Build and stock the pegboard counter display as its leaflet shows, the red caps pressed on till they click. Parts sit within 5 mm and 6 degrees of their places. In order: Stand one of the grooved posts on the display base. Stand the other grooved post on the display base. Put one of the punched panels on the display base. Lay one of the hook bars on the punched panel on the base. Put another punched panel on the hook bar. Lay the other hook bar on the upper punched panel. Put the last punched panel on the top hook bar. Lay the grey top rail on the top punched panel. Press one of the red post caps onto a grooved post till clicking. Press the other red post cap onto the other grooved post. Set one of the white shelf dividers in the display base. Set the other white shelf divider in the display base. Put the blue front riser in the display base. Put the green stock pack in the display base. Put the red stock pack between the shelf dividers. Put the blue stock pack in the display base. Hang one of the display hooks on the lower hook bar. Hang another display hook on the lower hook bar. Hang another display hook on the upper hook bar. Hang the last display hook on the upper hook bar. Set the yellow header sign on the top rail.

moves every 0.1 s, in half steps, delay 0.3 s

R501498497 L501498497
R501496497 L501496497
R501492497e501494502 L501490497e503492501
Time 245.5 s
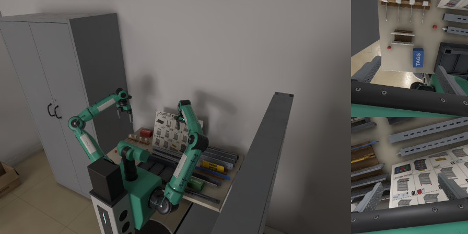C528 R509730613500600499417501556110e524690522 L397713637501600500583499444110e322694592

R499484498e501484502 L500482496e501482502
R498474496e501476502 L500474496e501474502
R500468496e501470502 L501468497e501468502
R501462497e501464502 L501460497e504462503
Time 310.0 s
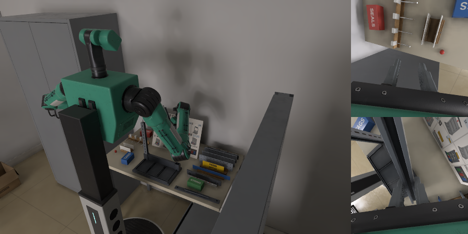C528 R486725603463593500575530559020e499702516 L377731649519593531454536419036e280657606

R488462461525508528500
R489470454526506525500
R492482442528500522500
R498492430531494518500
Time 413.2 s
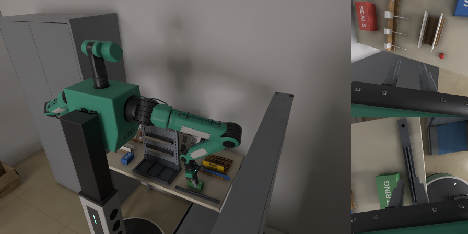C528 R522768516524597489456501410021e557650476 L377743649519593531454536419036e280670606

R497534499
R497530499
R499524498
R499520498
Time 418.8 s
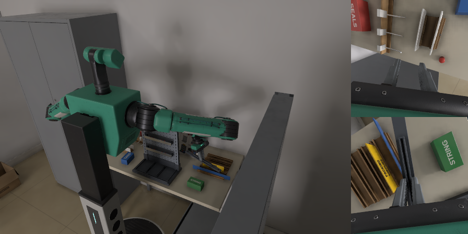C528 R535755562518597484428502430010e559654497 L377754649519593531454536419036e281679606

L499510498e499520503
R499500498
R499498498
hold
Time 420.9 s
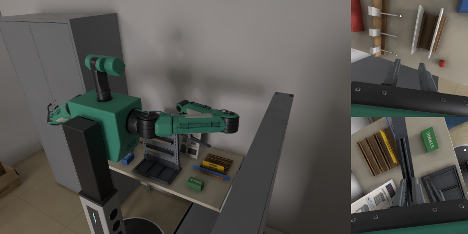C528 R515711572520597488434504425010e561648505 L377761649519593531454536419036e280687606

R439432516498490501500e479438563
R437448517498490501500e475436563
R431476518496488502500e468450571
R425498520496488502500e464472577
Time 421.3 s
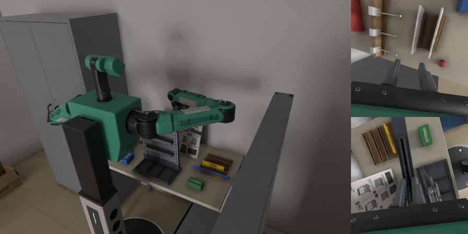C528 R503694577522597488440504420010e558638519 L377761649519593531454536419036e280687606

R429500523496490502500
R437492521496492502500
R453484514498494501500
R471478505500496500500
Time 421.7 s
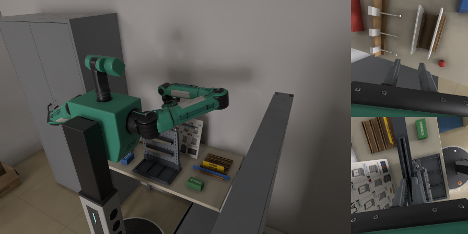C528 R488688581522597488447502415010e551627534 L377761649519593531454536419036e280688606

R487484500
hold
hold
hold
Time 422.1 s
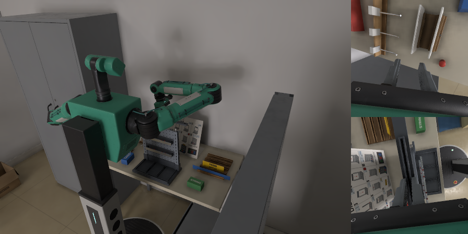C528 R477685585523597487451500413010e545625545 L377761649519593531454536419036e280687606

hold
hold
hold
R502498495
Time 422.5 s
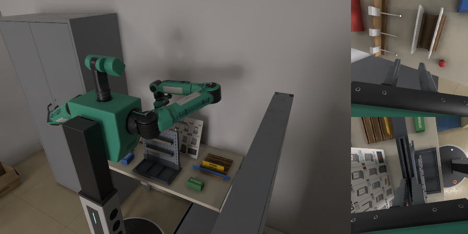C528 R477684586522597487451500413010e545625546 L377761649519593531454536419036e280687606

hold
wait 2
R487500500
R471502505
R460506508
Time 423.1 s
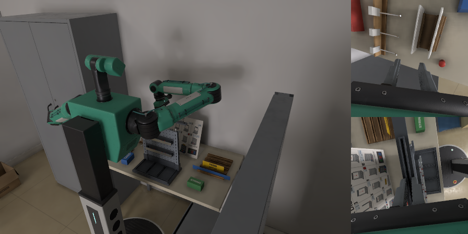C528 R477684585522597487451500413010e545625546 L377761649519593531454536419036e280687606

R456508510501498502500
R460512508
R468516507
R478520504502500499500
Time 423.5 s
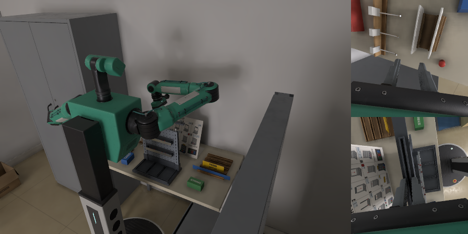C528 R472685587522597487451500413010e541625551 L377761649519593531454536419036e280687606

R485522501
R493522499e492510511
R497518499e498508505
R498512496e499506503
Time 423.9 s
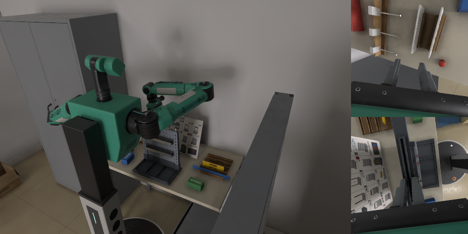C528 R464689589522597488452500412010e536628558 L377761649519593531454536419036e280687606

R500508496e502502499
R501506497
R501506497
R501508497
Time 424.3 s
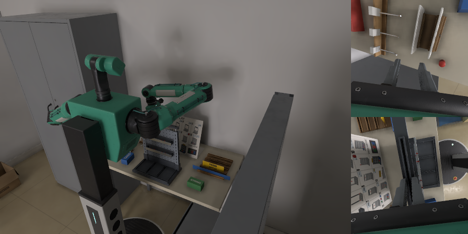C528 R463693590522597488452500413010e535629559 L377761649519593531454536419036e280687606

R501508497
hold
hold
hold
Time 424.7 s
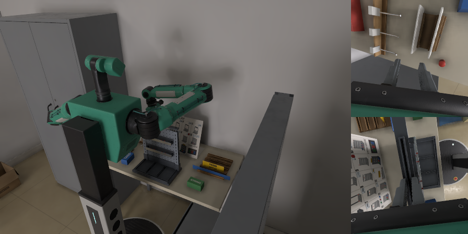C528 R463696589522597488452500412010e535630559 L377761649519593531454536419036e280688606

R500504496
R500510496
R501514497
R501512497
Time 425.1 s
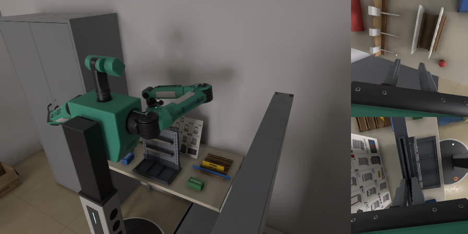C528 R463697590522597488452500412010e535631559 L377761649519593531454536419036e280688606

R501506497
hold
hold
R501498497
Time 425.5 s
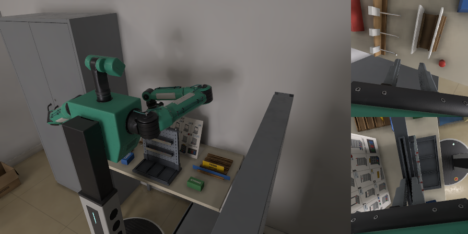C528 R463699589522597488452500412010e535632560 L377761649519593531454536419036e280688606

hold
hold
hold
R500498496500500500512
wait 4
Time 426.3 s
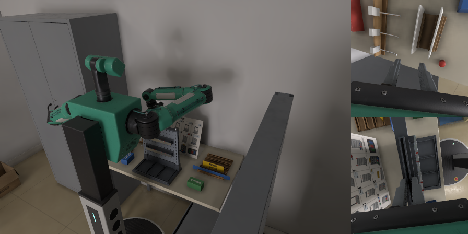C528 R463699590522597488452500413010e535632560 L377761649519593531454536419036e280688606

hold
R501494497
R501482497
R505468496
R510460493
R526460490499502503500
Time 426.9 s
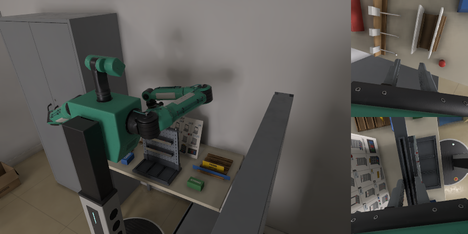C528 R463699589522597488452500412022e535632560 L377761649519593531454536419036e280688606

R552466484497504504500
R576478479495506504500
R590492475495506504500
R596504474495506503500e554506414
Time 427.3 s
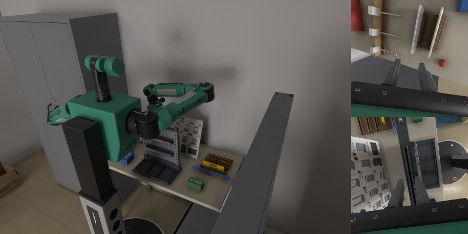C528 R467691588521597487451499413022e537628557 L377761649519593531454536419036e280688606

R596512474495506503500
R593520476495506503500
R590530475495504503500
R588538475495504503500
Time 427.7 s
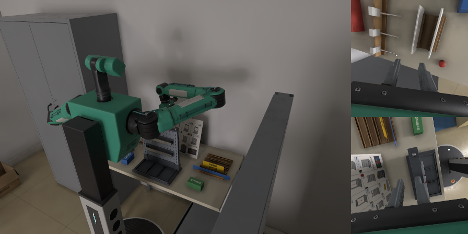C528 R487690584518597483447494415022e549629539 L377761649519593531454536419036e280688606

R582548476495504503500
R576560477496504502500e517526443
R567568479496502502500e511526457
R559574480496502500500e510530464
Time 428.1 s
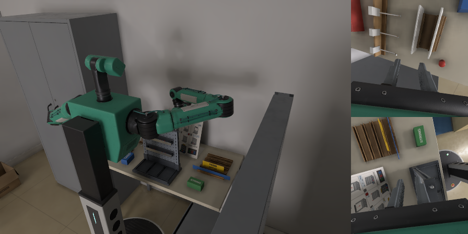C528 R506697579514596478444489418022e557634522 L377761649519593531454536419036e280687606

R549582481496502500500e506530480
R538584477494500501500
R523578474491498500500
R512568470488498499500
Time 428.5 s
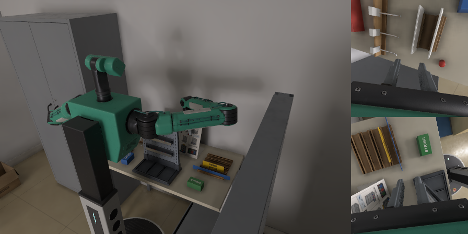C528 R520713574512596474443485419022e560641511 L377761649519593531454536419036e280687606

R510548466486498498500
R513530467488498499500
R519518475493498499500
R521512483496500500500
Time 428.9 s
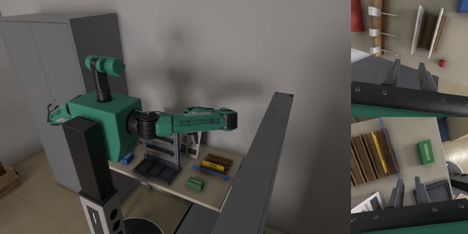C528 R525730569512593466444479420022e560648509 L377761649519593531454536419036e280688606

R512506492
L499498498
hold
hold
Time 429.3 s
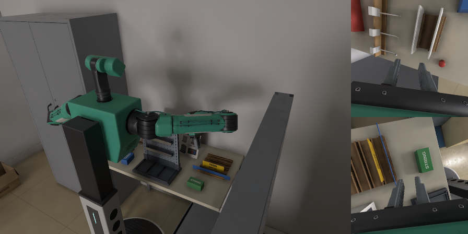C528 R529734564513591461444474421022e560650507 L377761649519593531454536419036e280688606

hold
hold
R499498498
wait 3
L505498496499500498500
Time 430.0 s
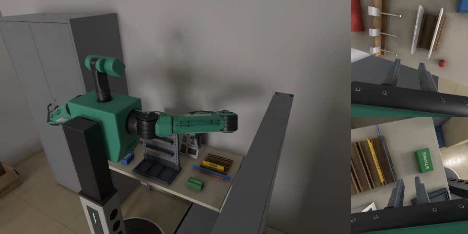C528 R529734564513591461444474421022e560650507 L377761649519593531454536419036e280688606

L515496490497498495500e507518492
L526492485496498491500e512534483
L536492478493496490500e516546477
R499498498 L542490476491494486500e520558468
L542486473490492483500e523566456
L536484469486490480500e523570442
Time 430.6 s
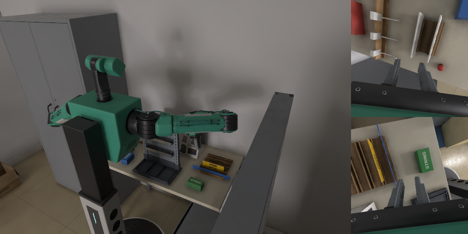C528 R529734564513591461444474421022e560650507 L380760647522593529456536418036e281691604

L528482471486486480500e525574428
L515484471483482479500e528574415
L498486472482480480500e528568402
L480492472482476482500e529560393
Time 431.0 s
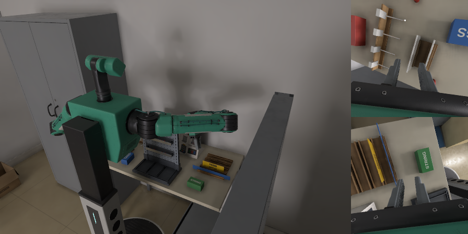C528 R529734564513591461444474421022e560650507 L389758642532592522466533412036e285704595

L462496472481474484500e530552386
L446502471482472486500e530542382
L433506468481470489500e530530382
L425510465483472493500e530520386
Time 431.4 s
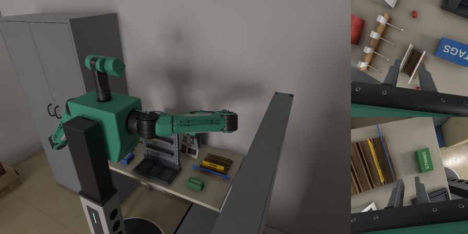C528 R529734564513591461444474421022e560649507 L390755637541590516481526405036e291719573

L420512463485474496500e527510394
L421512460486476498500e523502405
L428510461488478499500e521496419
L441508464491482500500e518494436
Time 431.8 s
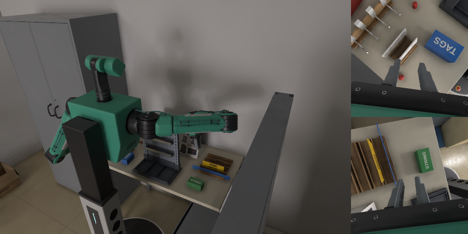C528 R529734564513591461444474421022e560649508 L375756629547587514507512401036e297725547

L455506471494488501500e513496454
L471504481494492501500e509498473
L486500494
L495500498
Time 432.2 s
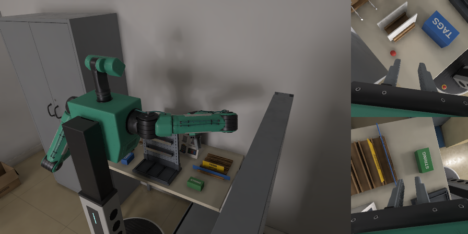C528 R529734564513591461444474421022e560650508 L359759621546588513524502403036e301725528

L499500498
hold
hold
L503504505503500501500
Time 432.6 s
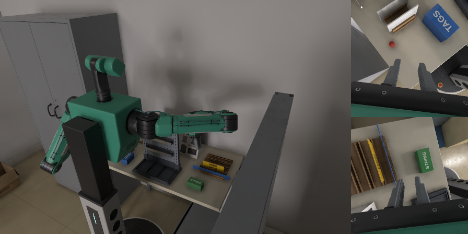C528 R529734564513591461444474421022e560650508 L355759618545588512527500404036e302724524

L506510517504498503500
L514518533505498506500
L522526551509498509500
L527532556504500503500e526528554
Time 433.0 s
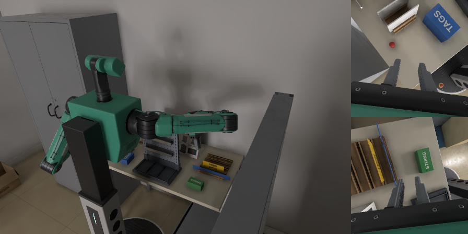C528 R529734564513591461444474421022e560650508 L356760619545588513527501404036e302724524

L526534550495502494500e525526557
L521532534494502492500
L512528516496500495500
L506518504
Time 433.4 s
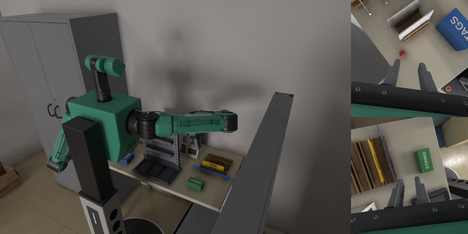C528 R529734564513591461444474421022e560650508 L361766630542589516528504404036e306729533

hold
hold
hold
hold
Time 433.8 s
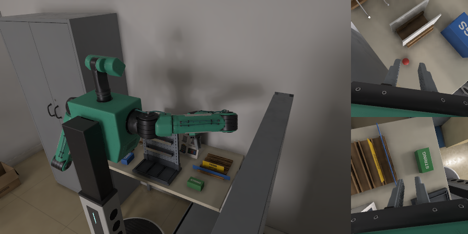C528 R529734564513591461444474421022e560649508 L363772634545588513528500404036e309732539

hold
L499512503
L501526506501500497500
L503536507
L503538507
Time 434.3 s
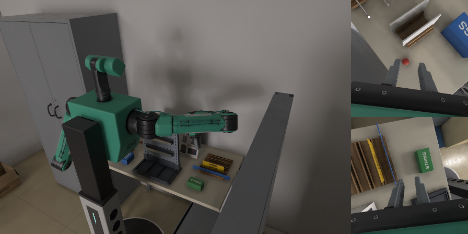C528 R529734564513591461444474421022e560649508 L363772634545588513528500404036e309732539

L504534505
L505530502500498500491e518508500
L505524502e518508500
L503518501
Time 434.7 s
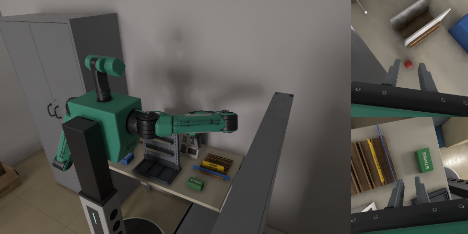C528 R529734564513591461444474421022e560649508 L364780636546588513528500404036e311732540

L500510500
hold
hold
L499498498500500500473
